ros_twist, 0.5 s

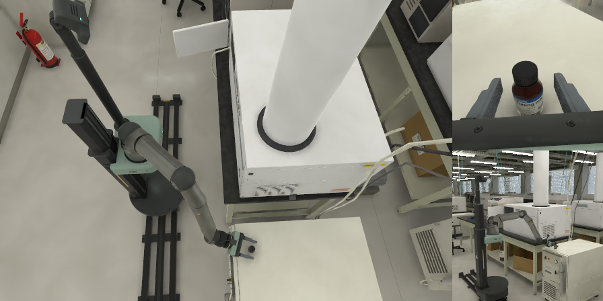R 602 -518 750, 89 -29 -36, -31 -95 0, 66. Base. Camera 432 -654 2174, 4 43 -90, 100 -5 2

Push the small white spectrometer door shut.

twist: {linear: {x: -0.075, y: 0.030, z: 0.028}, angular: {x: 0.00, y: 0.01, z: -0.01}}
gripper: {position: 0.066}
cmd_vel: {linear: {x: 0.000, y: 0.000}, angular: {z: 0.000}}
